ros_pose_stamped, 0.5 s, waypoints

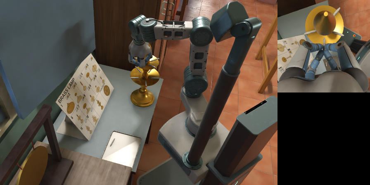R 471 91 334, 9 -19 -98, -94 32 -15, 8, tips 0 -17 158, 17 0 157, 0 11 155, -10 0 155. Base. Camera -376 748 1217, 55 -43 -72, -56 -83 7
pose: {position: {x: 0.4712, y: 0.0906, z: 0.3341}, orientation: {x: 0.574, y: -0.812, z: 0.103, w: 0.018}}
gripper: {position: 0.0083}
thumb: {thumb_x: 0.0000, thumb_y: -0.0165, thumb_z: 0.1577}
index: {index_x: 0.0175, index_y: 0.0000, index_z: 0.1571}
middle: {middle_x: 0.0000, middle_y: 0.0108, middle_z: 0.1547}
ring: {ring_x: -0.0103, ring_y: 0.0000, ring_z: 0.1545}
base: {forward: 0.0000, left: 0.0000, turn_left: 0.000}

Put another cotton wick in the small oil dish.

pose: {position: {x: 0.4768, y: 0.0786, z: 0.3185}, orientation: {x: 0.578, y: -0.809, z: 0.106, w: 0.016}}
gripper: {position: 0.0000}
thumb: {thumb_x: 0.0000, thumb_y: -0.0171, thumb_z: 0.1580}
index: {index_x: 0.0185, index_y: 0.0000, index_z: 0.1578}
middle: {middle_x: 0.0000, middle_y: 0.0049, middle_z: 0.1517}
ring: {ring_x: -0.0043, ring_y: 0.0000, ring_z: 0.1507}
